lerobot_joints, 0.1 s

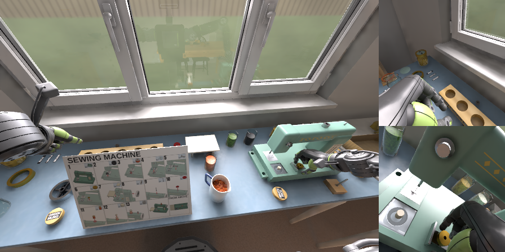R joints -15 110 -37 98 -5 1 115, 367 -557 83, 0 1 -100, 100 -9 0, 24, tips 15 20 124, 15 74 125, 6 43 74, -10 41 66, -22 39 59. L joints 79 72 -61 139 53 -110 133, 419 321 323, 48 -17 -86, -34 -94 0, 2, tips 15 -34 124, 16 -60 125, 7 -43 74, -10 -40 66, -21 -39 59. Torso joints 421. Base. Camera 104 -11 636, 73 -8 -68, -11 -99 0
{"right_j1.pos": -15.0, "right_j2.pos": 109.6, "right_j3.pos": -37.0, "right_j4.pos": 97.7, "right_j5.pos": -5.2, "right_j6.pos": 1.4, "right_j7.pos": 115.0, "right_grip.pos": 25, "right_thumb_x.pos": 15.3, "right_thumb_y.pos": 19.8, "right_thumb_z.pos": 124.1, "right_index_x.pos": 14.9, "right_index_y.pos": 73.7, "right_index_z.pos": 125.3, "right_middle_x.pos": 6.5, "right_middle_y.pos": 43.4, "right_middle_z.pos": 73.8, "right_ring_x.pos": -10.2, "right_ring_y.pos": 40.7, "right_ring_z.pos": 66.1, "right_little_x.pos": -21.6, "right_little_y.pos": 39.3, "right_little_z.pos": 59.2, "left_j1.pos": 78.7, "left_j2.pos": 72.5, "left_j3.pos": -61.1, "left_j4.pos": 139.5, "left_j5.pos": 53.3, "left_j6.pos": -109.6, "left_j7.pos": 133.1, "left_grip.pos": 2, "left_thumb_x.pos": 15.4, "left_thumb_y.pos": -34.2, "left_thumb_z.pos": 124.0, "left_index_x.pos": 15.7, "left_index_y.pos": -59.8, "left_index_z.pos": 125.4, "left_middle_x.pos": 6.6, "left_middle_y.pos": -43.1, "left_middle_z.pos": 73.7, "left_ring_x.pos": -9.9, "left_ring_y.pos": -40.0, "left_ring_z.pos": 65.8, "left_little_x.pos": -21.1, "left_little_y.pos": -39.3, "left_little_z.pos": 59.2, "t1.pos": 421.0, "forward.pos": 0.0, "left.pos": 0.0, "turn_left.pos": 0.0}

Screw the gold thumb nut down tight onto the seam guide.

{"right_j1.pos": -12.4, "right_j2.pos": 108.8, "right_j3.pos": -39.5, "right_j4.pos": 96.5, "right_j5.pos": -5.4, "right_j6.pos": 2.8, "right_j7.pos": 114.3, "right_grip.pos": 24, "right_thumb_x.pos": 14.9, "right_thumb_y.pos": 20.2, "right_thumb_z.pos": 124.1, "right_index_x.pos": 14.9, "right_index_y.pos": 73.4, "right_index_z.pos": 125.3, "right_middle_x.pos": 6.4, "right_middle_y.pos": 43.5, "right_middle_z.pos": 74.0, "right_ring_x.pos": -10.3, "right_ring_y.pos": 40.7, "right_ring_z.pos": 66.4, "right_little_x.pos": -21.3, "right_little_y.pos": 39.3, "right_little_z.pos": 58.9, "left_j1.pos": 78.7, "left_j2.pos": 72.4, "left_j3.pos": -61.1, "left_j4.pos": 139.5, "left_j5.pos": 53.3, "left_j6.pos": -109.7, "left_j7.pos": 133.1, "left_grip.pos": 2, "left_thumb_x.pos": 16.0, "left_thumb_y.pos": -33.9, "left_thumb_z.pos": 124.1, "left_index_x.pos": 15.7, "left_index_y.pos": -60.6, "left_index_z.pos": 125.4, "left_middle_x.pos": 6.5, "left_middle_y.pos": -43.3, "left_middle_z.pos": 73.3, "left_ring_x.pos": -10.0, "left_ring_y.pos": -39.9, "left_ring_z.pos": 65.7, "left_little_x.pos": -20.8, "left_little_y.pos": -39.3, "left_little_z.pos": 59.3, "t1.pos": 421.0, "forward.pos": 0.1, "left.pos": 0.0, "turn_left.pos": 0.0}
